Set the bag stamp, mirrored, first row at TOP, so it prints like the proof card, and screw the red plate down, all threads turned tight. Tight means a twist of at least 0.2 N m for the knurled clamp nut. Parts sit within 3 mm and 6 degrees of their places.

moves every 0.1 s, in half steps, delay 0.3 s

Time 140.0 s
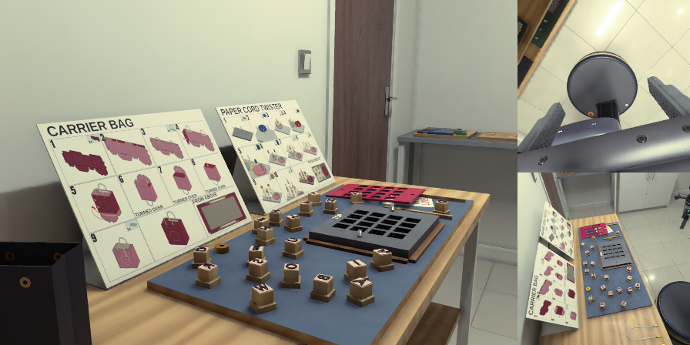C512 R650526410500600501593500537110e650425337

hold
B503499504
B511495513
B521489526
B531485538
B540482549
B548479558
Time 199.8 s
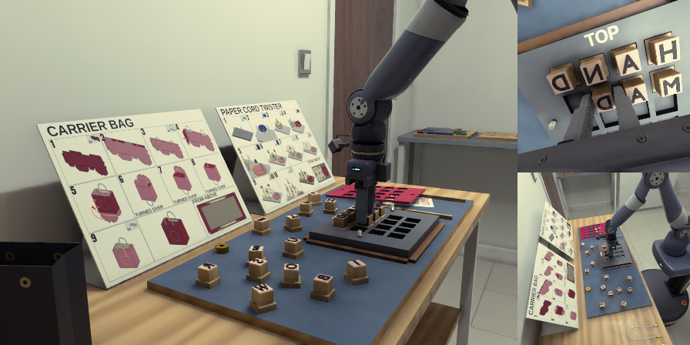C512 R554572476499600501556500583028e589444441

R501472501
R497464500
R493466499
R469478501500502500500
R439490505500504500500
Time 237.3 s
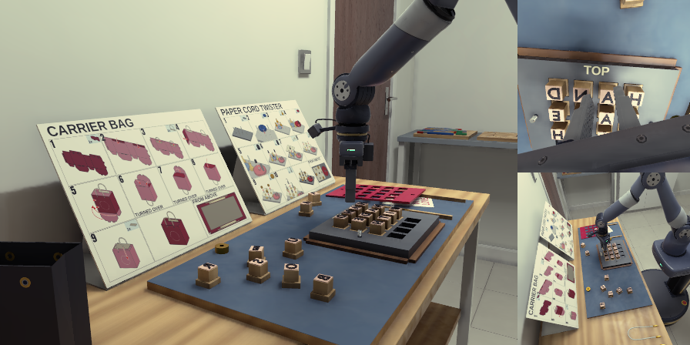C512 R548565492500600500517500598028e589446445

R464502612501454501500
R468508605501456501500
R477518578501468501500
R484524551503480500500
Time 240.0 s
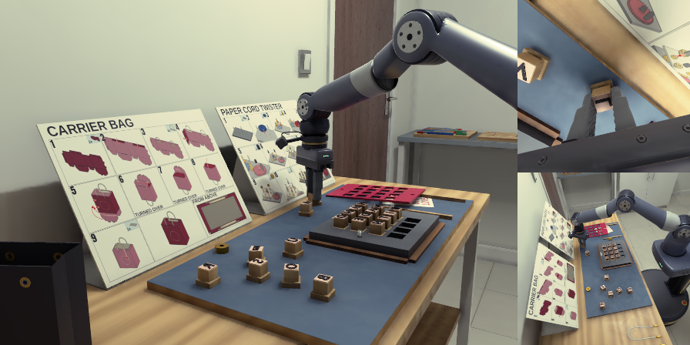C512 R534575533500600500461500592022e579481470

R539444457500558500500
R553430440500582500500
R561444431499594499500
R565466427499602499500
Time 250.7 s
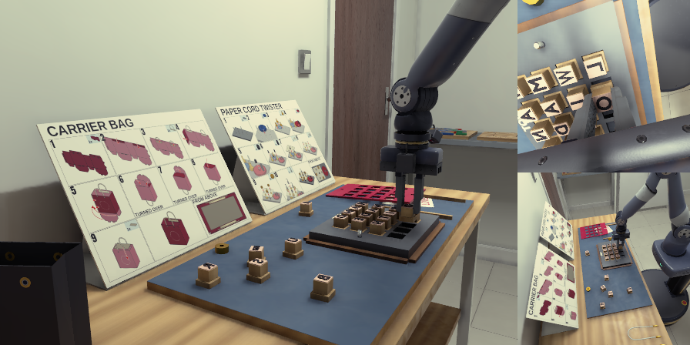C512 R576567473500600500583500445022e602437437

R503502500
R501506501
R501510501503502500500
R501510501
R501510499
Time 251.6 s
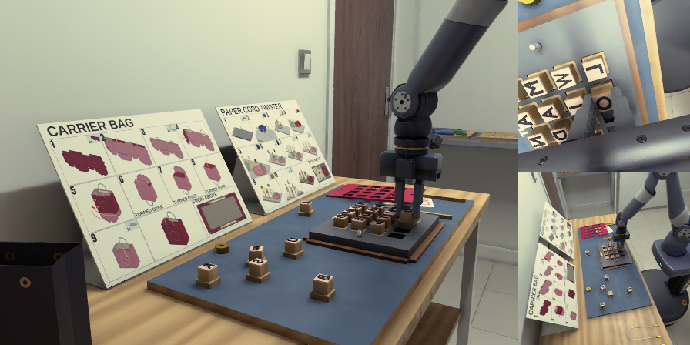C512 R576570473500600501583500444022e601438439

hold
hold
R500500500500500500510
R500500500500500500506
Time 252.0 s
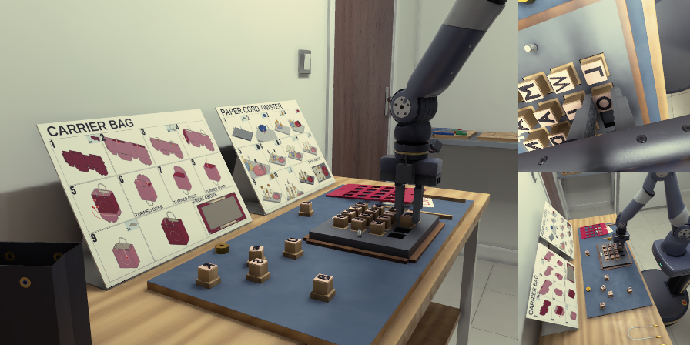C512 R576572473500600501583500444022e599439440

hold
hold
hold
R501488499
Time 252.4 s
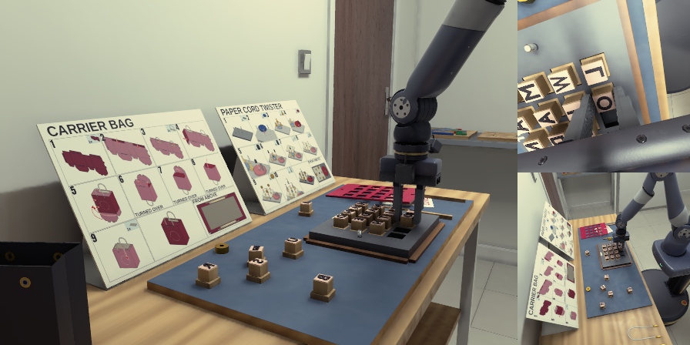C512 R576572473500600501583500444028e599439441

R501472499
R501466499
R500468500
R492478509500498500500
R478490517
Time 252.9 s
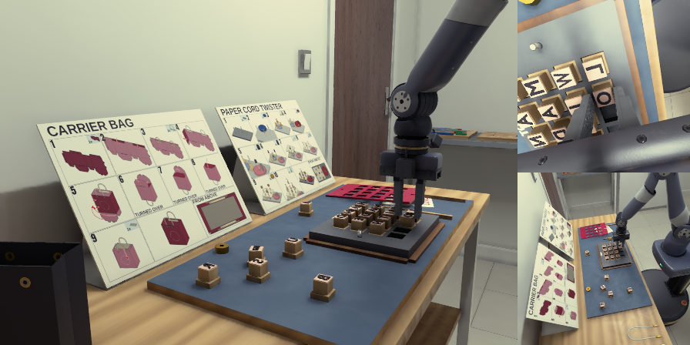C512 R576568473500600501583500444028e601438439

R453498538500496500500
R426500557499492499500
R412500568497490500500
R405500575499490501500
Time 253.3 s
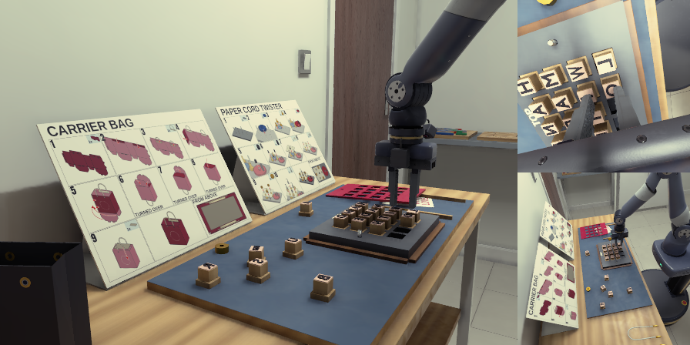C512 R573565475500600501583500445028e602436436

R405500575501490501500
R402498575501490501500
R405502572499490501500
R409508571500490503500
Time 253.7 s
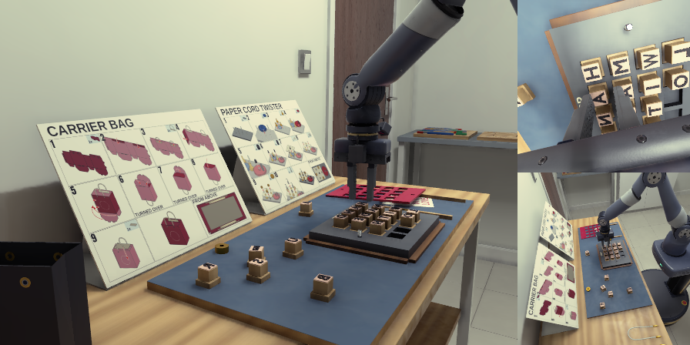C512 R555565489501600500587499451028e592445445

R430518555501494501500
R454524536501496501500
R476518519
hold
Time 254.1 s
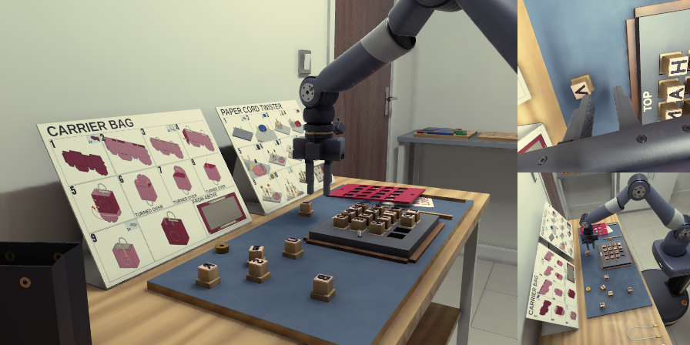C512 R532566507501600500591499458028e580459454

R500500500
hold
R501500499500500500506
R501504499
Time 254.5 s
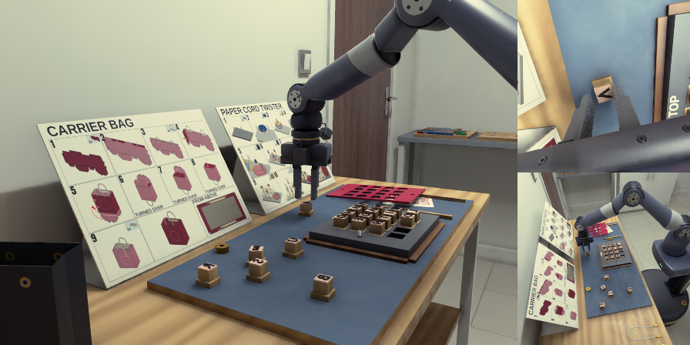C512 R527570511500600500591500459028e576467458

R501512499
R501520499
R501522499
R501516499
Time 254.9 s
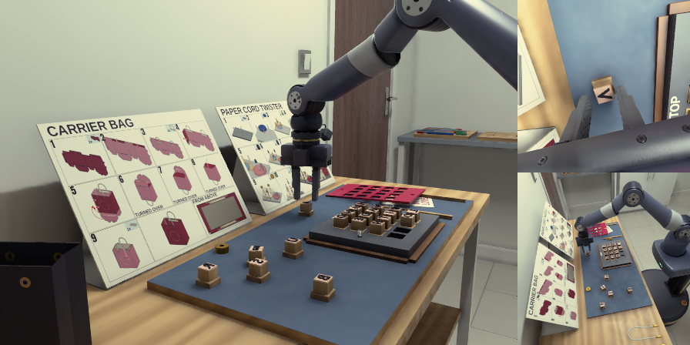C512 R527571511500600500591500459034e576467458

R501510499
hold
hold
hold
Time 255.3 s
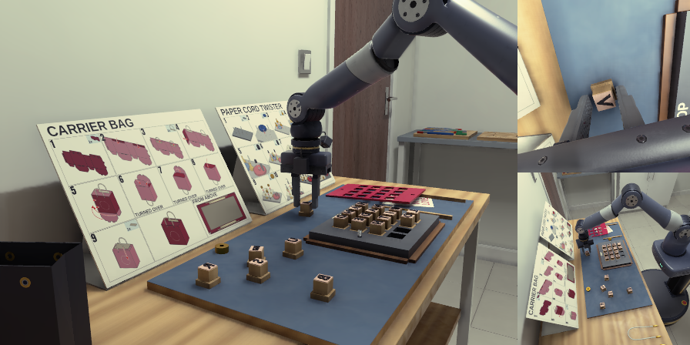C512 R527575511500600500591500459034e575469459

hold
hold
R503498500
hold
hold
R501498499500502500466
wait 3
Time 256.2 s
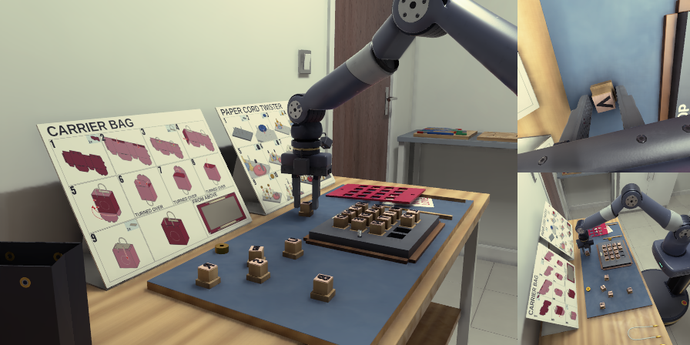C512 R527575511500600500591500459034e575469459

hold
R507488493500490500500
R514472486500474500500
R525450474501452501500
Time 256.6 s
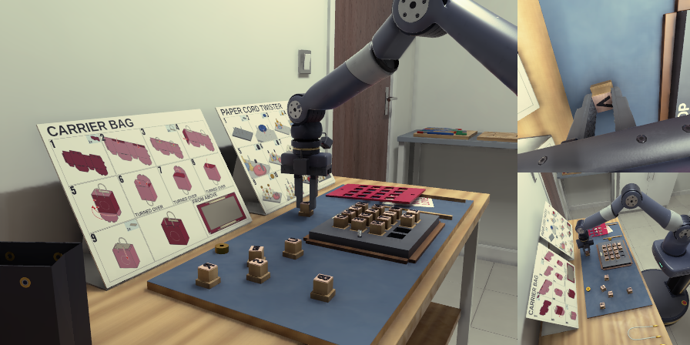C512 R527575511500600500591500458022e575469459

R539432460500428500500
R547438451497412500500
R550460448497404500500
R550482448500402500500
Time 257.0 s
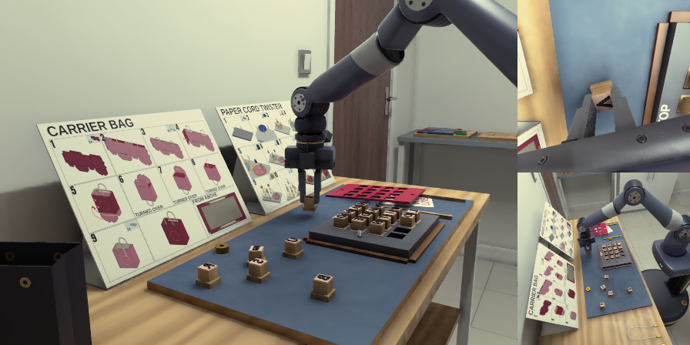C512 R530570508500600501597500478022e578463456

R549492447500402500500
R550498445500402500500
R551500447500402500500
R550498448499402499500
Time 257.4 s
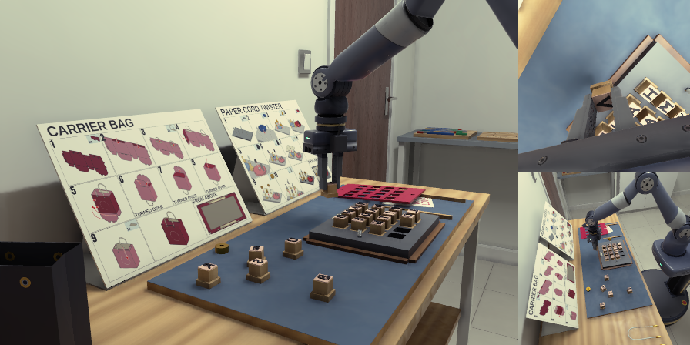C512 R540560497500600500589500546022e586450447

R549498450499404499500
R550500448499402501500
R551500447499402501500
R551498447500400500500
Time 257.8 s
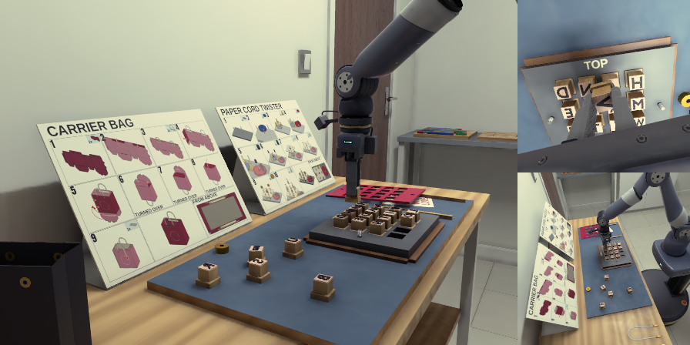C512 R551560485500600501535500594022e592442441

R549498447500400500500
R543506453499412499500
R536518463499428499500
R525528474500450500500
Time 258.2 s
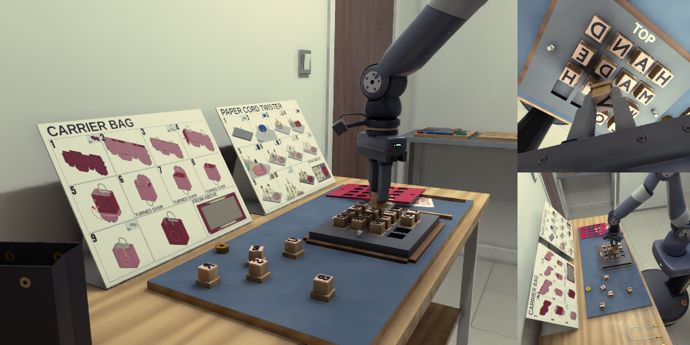C512 R562560474499600500461499592022e599436434

R514532486500474500500
R504524496
hold
hold
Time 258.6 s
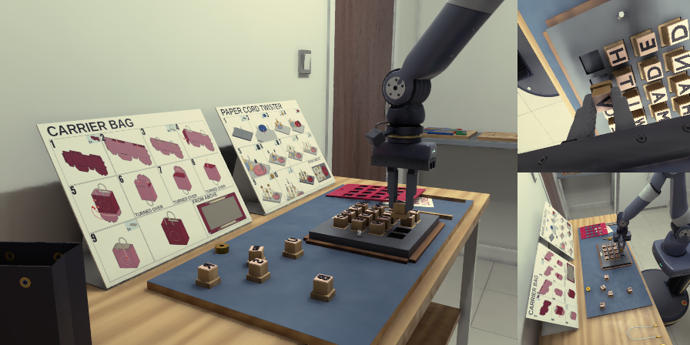C512 R570564465500600500419500559022e601434431

hold
R503500500
R501504501500498503500
R503510503
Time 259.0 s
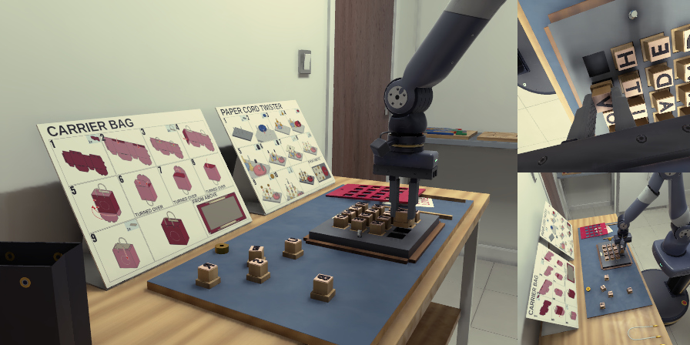C512 R570567465500600500417500556022e599436433

R501512501
R501510501
R501510499
R501510499
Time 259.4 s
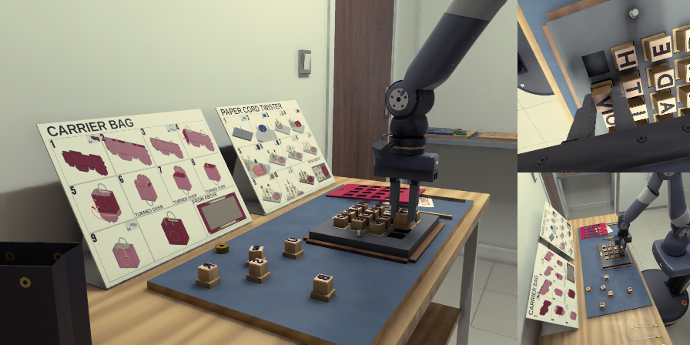C512 R570569465499600500416499555022e599436434

R501512499
R503510500
hold
hold
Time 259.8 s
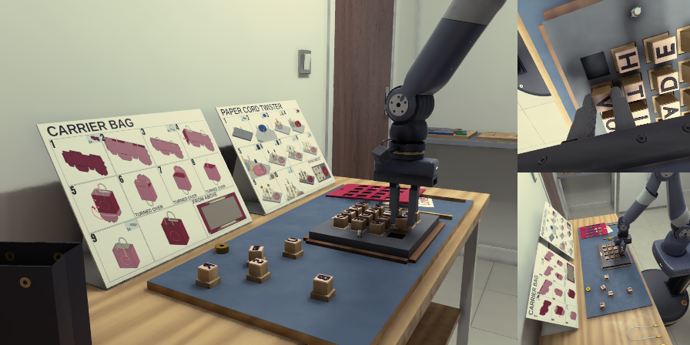C512 R570571465499600500416499555022e598437435

R501500499500500500510
R501500499500500500506
hold
hold
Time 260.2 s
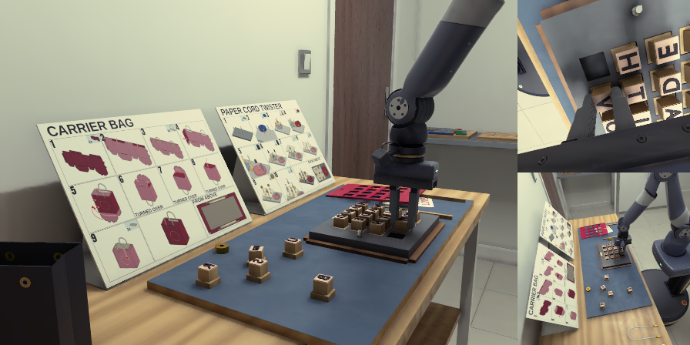C512 R570572465499600500416499555022e597438436

hold
R501488501
R501472501
R500466500
R500466500
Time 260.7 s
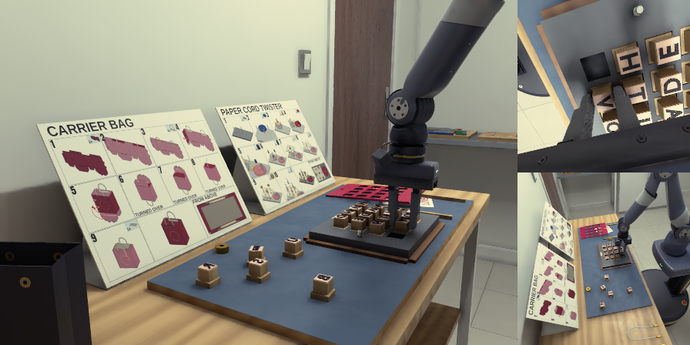C512 R571572465499600500416499555028e597438436

R489478495500496500500
R473492488500494500500
R442498477500490500500
R410500466500486500500
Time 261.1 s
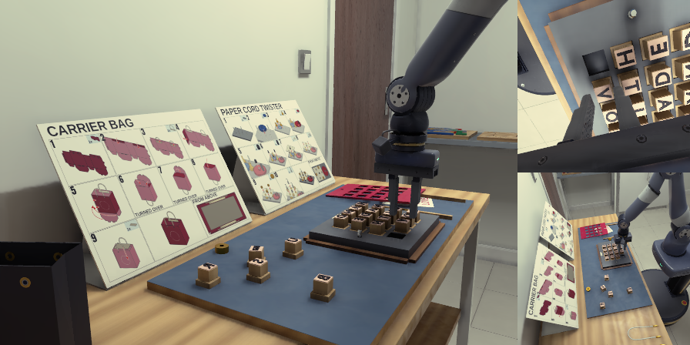C512 R570566465499600500416499555028e601435432

R390500458499482499500
R382500456499482499500
R380500454500482500500
R382498453500480500500
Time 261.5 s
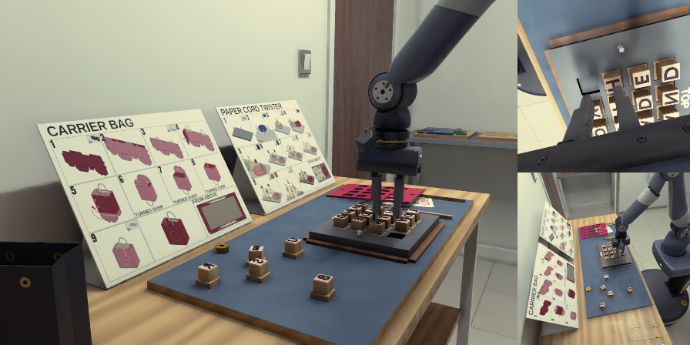C512 R558565460499600500413499548028e595436429

R380498454499480501500
R382500456499480501500
R386504457499482501500
R390508458500482503500
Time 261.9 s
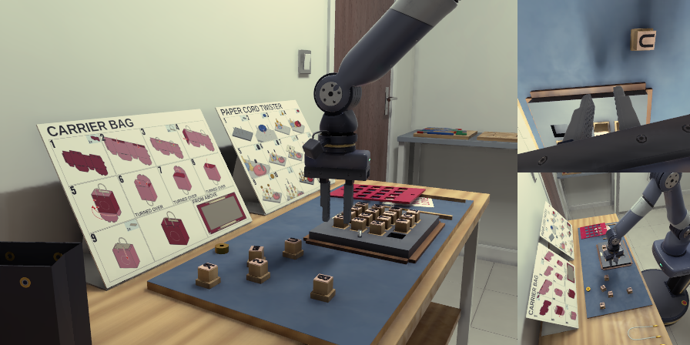C512 R532565450501600500406501535028e581442425

R413516466500486503500
R442524477499490501500
R473520491
hold
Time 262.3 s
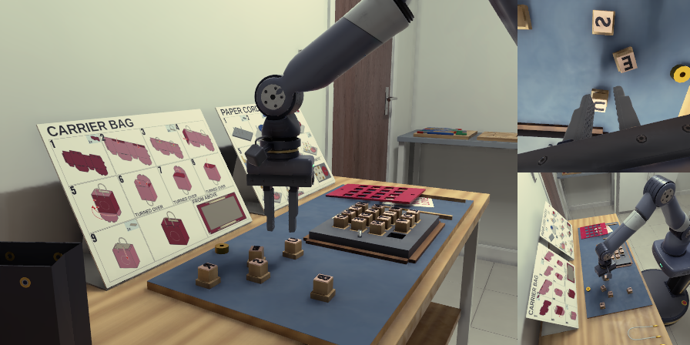C512 R506566440500600500402500521028e567451421

hold
R503498500
hold
R503500500500500500506
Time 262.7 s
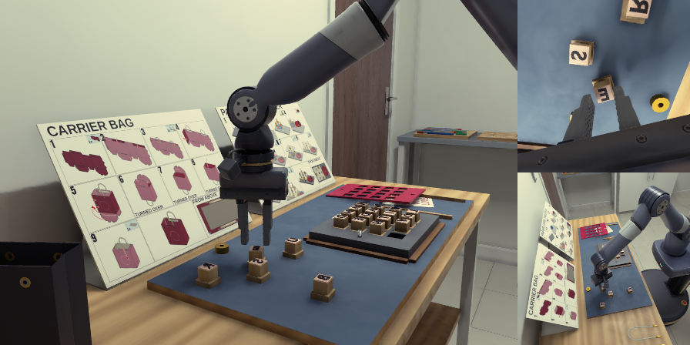C512 R498570437501600500401501517028e561457420

R503508500
R503516500500502500500
R503522500
R503520500
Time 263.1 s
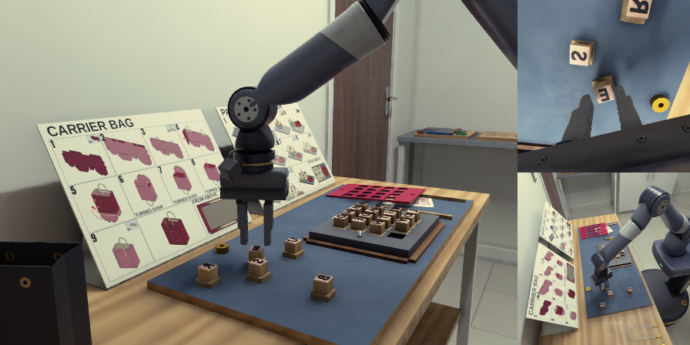C512 R498570437500600500401500517030e561457420

R501514501
R501506501
hold
hold
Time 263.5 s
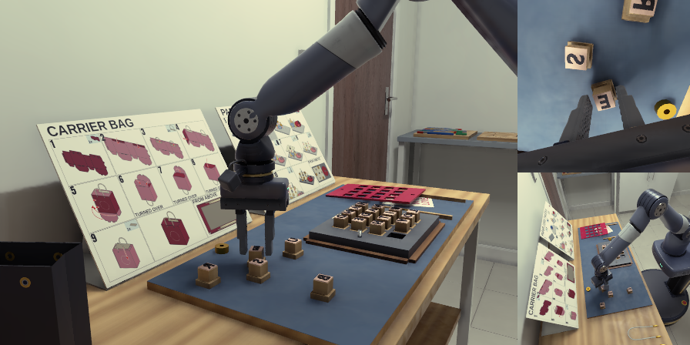C512 R498575437500600500402500518034e559459421

R503500500501500501466
hold
hold
hold
hold
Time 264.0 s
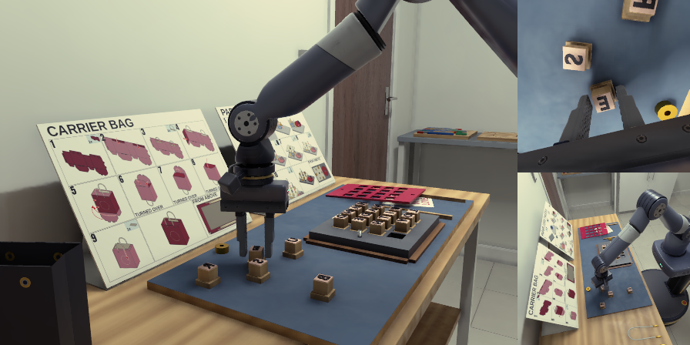C512 R498575437500600500402500518034e559460421

hold
R503492500500502500500
R507478501500506500500
R520462505500514500500
R548440513500538500500
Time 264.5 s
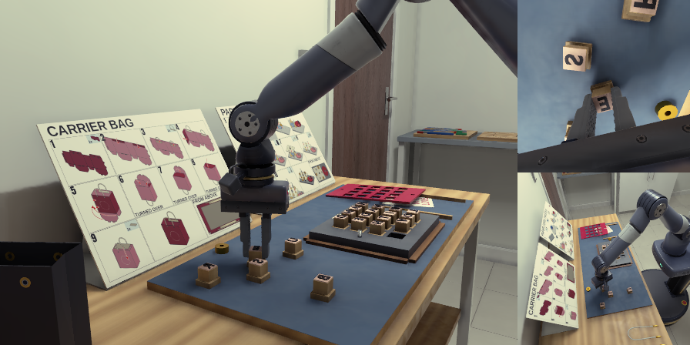C512 R498576437500600500402500518022e559460421

R578432523500564500500
R605448532500586500500
R619472535499598499500
R622488535500602497500
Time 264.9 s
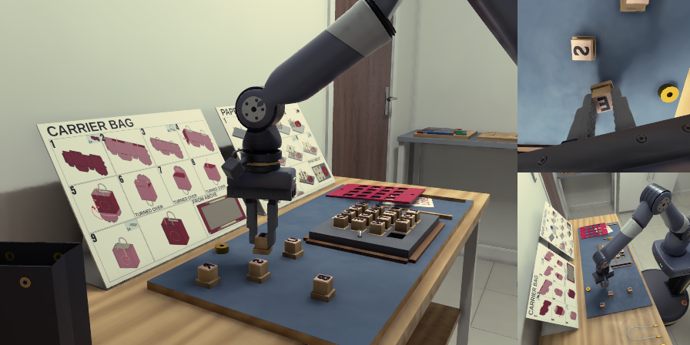C512 R503568438500600500405500532022e564453420

R625496537500604497500
R624500536501602499500
R624500536501602499500
R617500535501598499500
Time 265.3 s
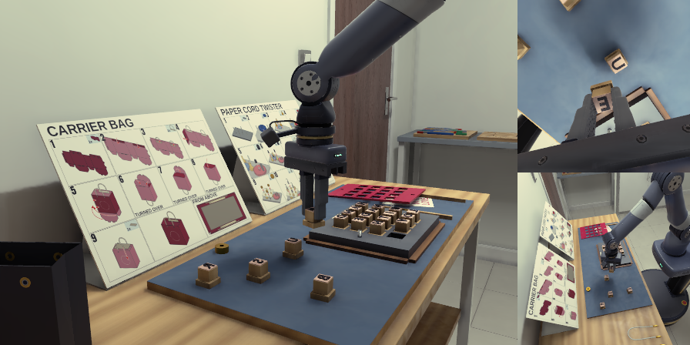C512 R527560446500600500450500586022e581441422

R604502531501588499500
R577512521501566499500
R546522513499540499500
R519530507499516499500
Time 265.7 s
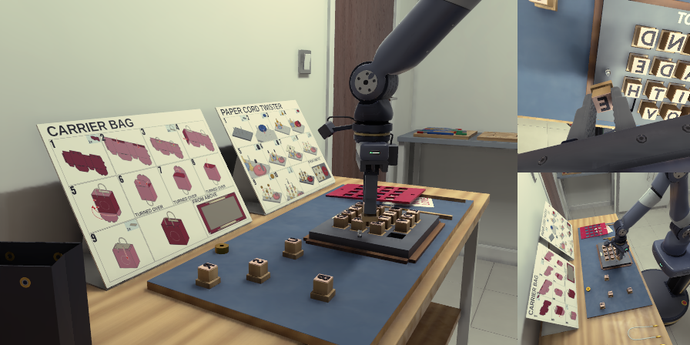C512 R554560454500600500524500597022e596434424

R506530503
R500518500
hold
hold
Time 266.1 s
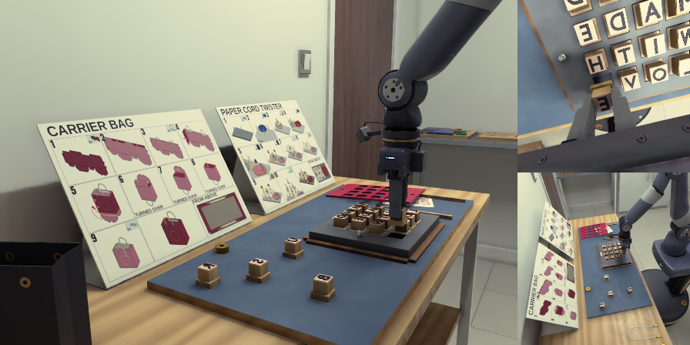C512 R565565457500600499555500583022e598434428

hold
R501502501501500501500
R501506501503502503500
R503510500
R501512499
